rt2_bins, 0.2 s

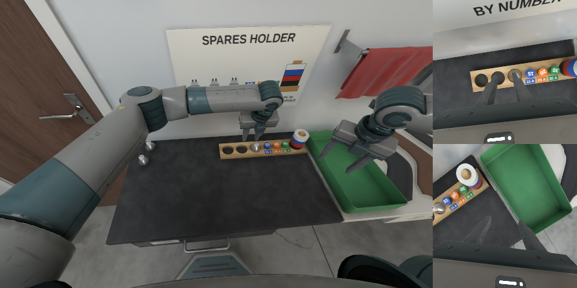R 418 -435 947, 11 -9 -99, -66 -75 0, 78. L 598 -186 896, 26 0 -97, 1 -100 1, 42. Base. Head -4 50. Camera 132 -9 1424, 64 -4 -77, -7 -100 0

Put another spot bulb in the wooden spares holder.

0 128 128 128 128 128 128 101 131 157 129 128 128 128 171 128 128 128 128 128
